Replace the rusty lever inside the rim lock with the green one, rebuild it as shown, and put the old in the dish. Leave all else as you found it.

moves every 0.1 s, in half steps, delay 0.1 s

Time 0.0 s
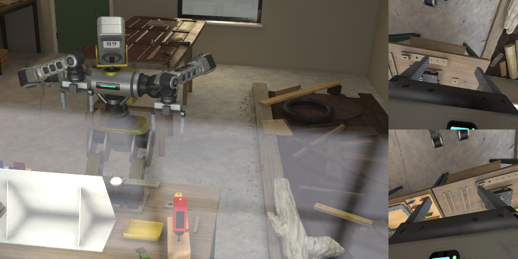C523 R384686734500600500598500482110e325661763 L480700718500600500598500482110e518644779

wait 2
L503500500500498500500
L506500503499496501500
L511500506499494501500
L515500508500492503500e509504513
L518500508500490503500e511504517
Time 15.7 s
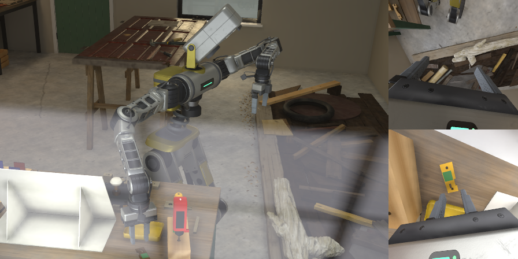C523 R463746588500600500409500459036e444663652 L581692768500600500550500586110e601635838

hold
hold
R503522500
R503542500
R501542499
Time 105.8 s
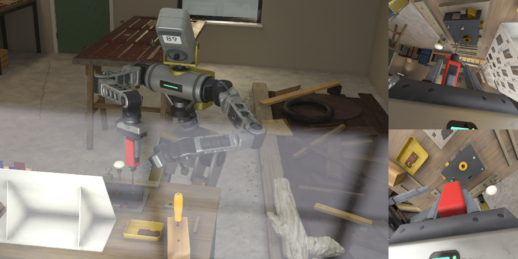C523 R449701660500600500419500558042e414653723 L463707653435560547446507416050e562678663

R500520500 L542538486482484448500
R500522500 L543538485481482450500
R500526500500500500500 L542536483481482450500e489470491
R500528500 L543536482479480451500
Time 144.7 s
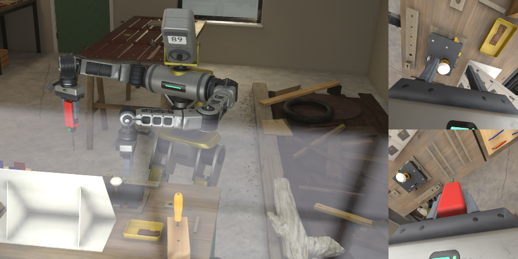C523 R385681701500600500412500548042e369647768 L449714653500600500499500400066e520663665

B500500559
R500498500500498500500 B500500564
B500500568
R503498500 B500500572
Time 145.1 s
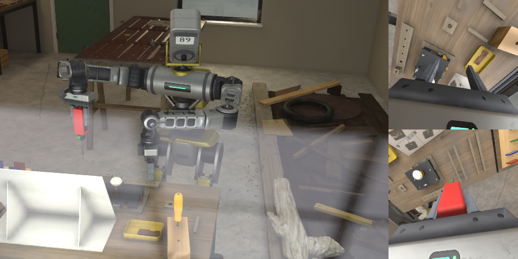C523 R399681682500600500405500531042e372647745 L470714646500600500517500401066e538663671

B500500576
B500500579
B500500581
L501500501 B500500582
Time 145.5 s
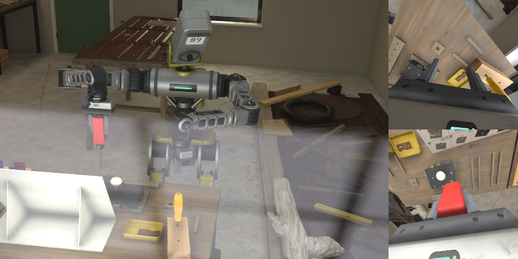C523 R422681662500600500400500509042e381647718 L499714643500600500539500408066e560663683

B500500584
B500500585
B500500585
B500500585
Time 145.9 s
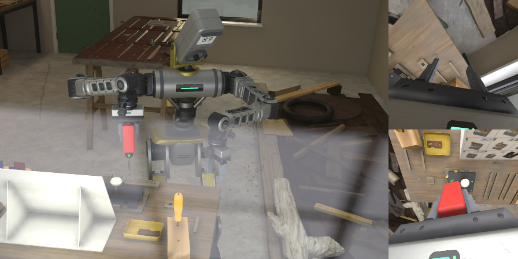C523 R452681647500600500401500484042e398647691 L532714648500600500560500420066e580663701

B500500584
B500500583
B500500580
B500500578
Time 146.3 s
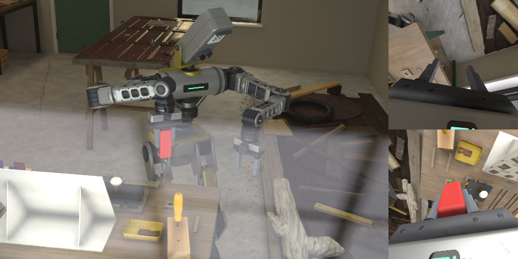C523 R485681640500600500409500459042e422647669 L561714661500600500578500438066e595663725

B500500575
B500500572
B500500567
B500500563
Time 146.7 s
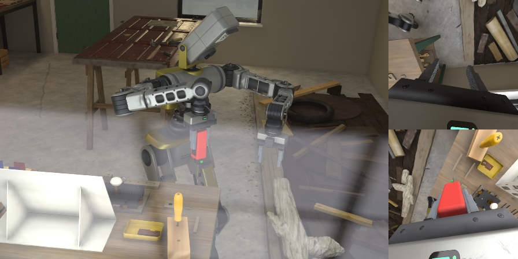C523 R515681641500600500420500440042e447647655 L585714679500600500590500457066e603663748

B500500558
B500500553
R499498499 B500500547
L499498499 B500500541
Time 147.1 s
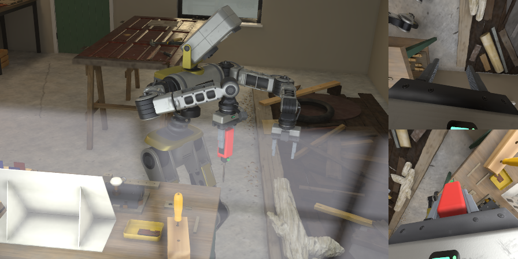C523 R538681646500600500432500427042e469647648 L600714696500600500597500474066e606663768

R497498500 B500500535
B500500529
B500500522
B500500515
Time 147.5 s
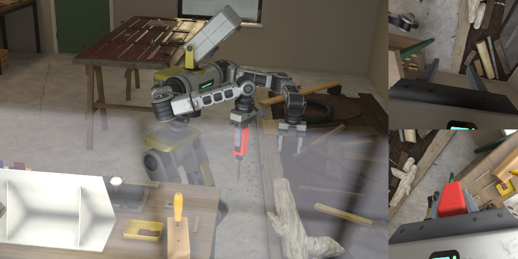C523 R551681651500600500441500420042e482648645 L607714707500600500599500485066e605663779

R499498499 L499500499 B500500508
hold
R499498499500502500500
hold
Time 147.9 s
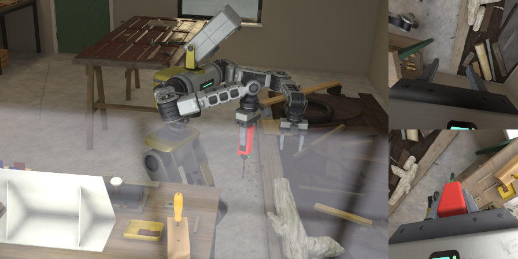C523 R554681653500600500443500418042e486648645 L609714711500600500599500488066e605663783

hold
R490502474500520500500
R475506444500544500500
R461512414500568500500
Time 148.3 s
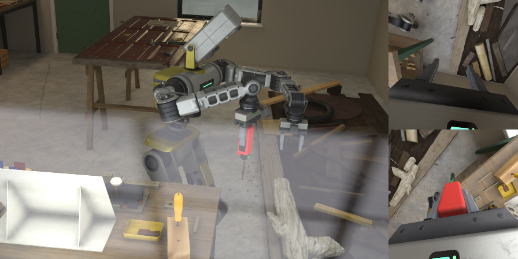C523 R553681651500600500438500422042e485648645 L609714711500600500599500488066e605663782

R450514396500584500500
R442516390500594500500
R436516390499596501500
R429516394499596501500
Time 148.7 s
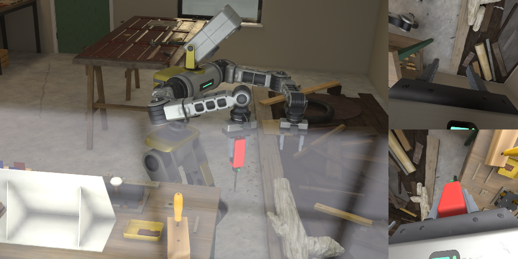C523 R543685630500600501405501470042e475651644 L609714710500600500599500488066e605663782

R425516398499596501500
R419516401499596501500
R416516403500596500500
R411516408500596500500
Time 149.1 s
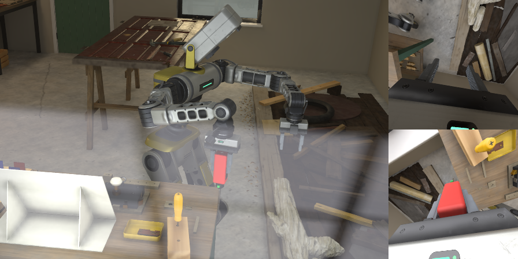C523 R527689607500600501409500540042e468653644 L609714710500600500599500488066e605663782

R410516412499594501500e489498502
R410514417499592501500e494494503
R412512426497586500500
R430510442499568501500
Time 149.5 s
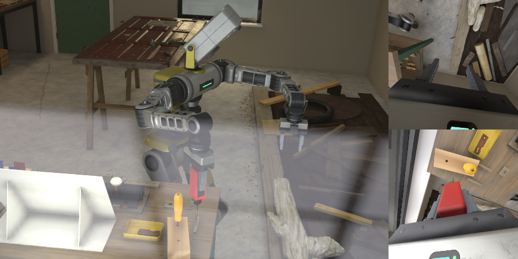C523 R507693588500600501457499590042e466653645 L609714710500600500599500488066e605663782

R452506460499546501500
R479500481499522501500
hold
R503498500500500500500
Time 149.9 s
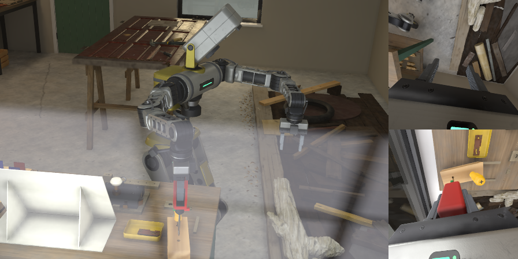C523 R496695579500600500493500600042e468653644 L609714710500600500599500488066e605663782

hold
hold
hold
hold
R500514500
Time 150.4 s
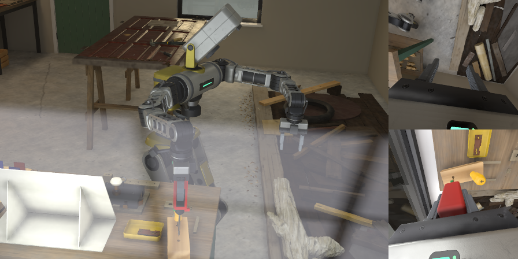C523 R496695579500600500493500600042e469653644 L609714710500600500599500488066e605663782

R500532500
R499546501500502500500
R501550501
R500554500
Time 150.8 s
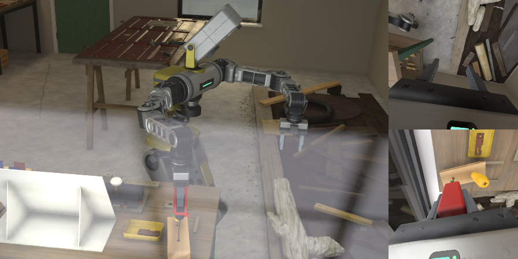C523 R496701579500600500494500600042e467655644 L609714710500600500599500488066e605663782

R500556500
R500544500
R501528501
R501512501
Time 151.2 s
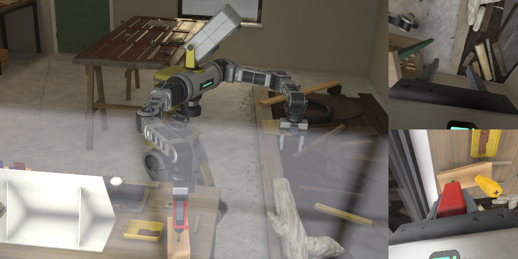C523 R496713579500600500494500600042e466659644 L609714710500600500599500488066e605663782

hold
hold
hold
R500496500499500499500
R500498500499500499516
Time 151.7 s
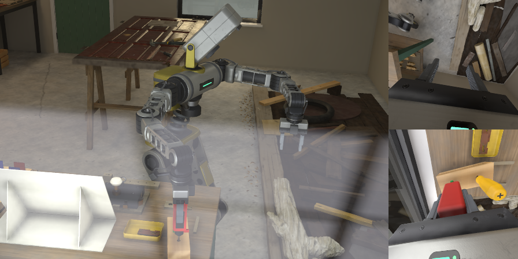C523 R496715579500600500494500600042e466660644 L609714710500600500599500488066e605663782

hold
hold
hold
R499496501
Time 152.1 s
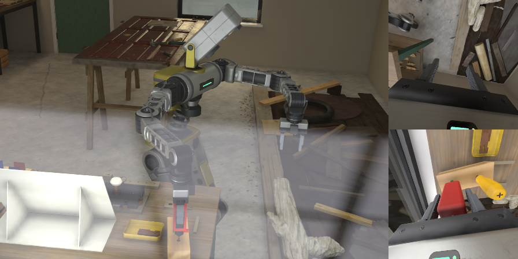C523 R496715579500600500494500600058e465660644 L609714711500600500599500488066e605663782

R499470501
R500440500
R500416500
R500406500
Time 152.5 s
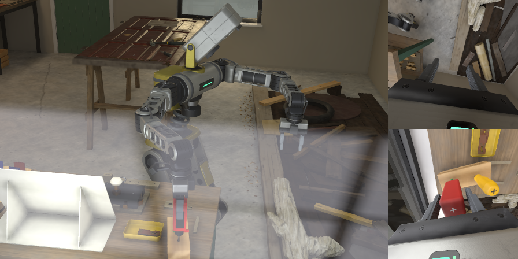C523 R496708579500600500494500600058e465658644 L609714710500600500599500488066e605663782

R500418500
R500440500
R500468500
hold
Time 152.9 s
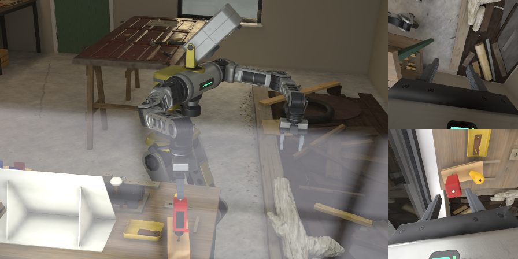C523 R496691579501600500494500600058e469652644 L609714711500600500599500488066e605663782

hold
hold
hold
hold
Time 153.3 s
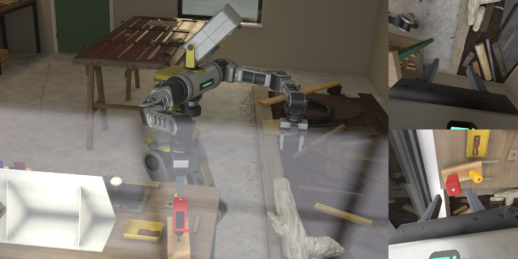C523 R496690579500600500494500600058e470651644 L609714710500600500599500488066e605663782

hold
hold
hold
hold
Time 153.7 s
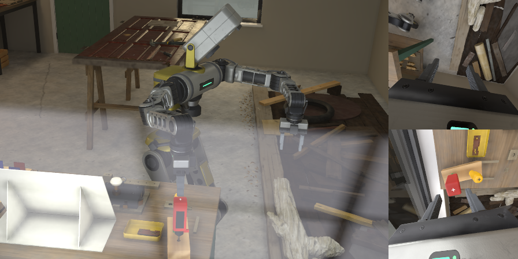C523 R496690579500600500494500600058e470651644 L609714710500600500599500488066e605663782

done
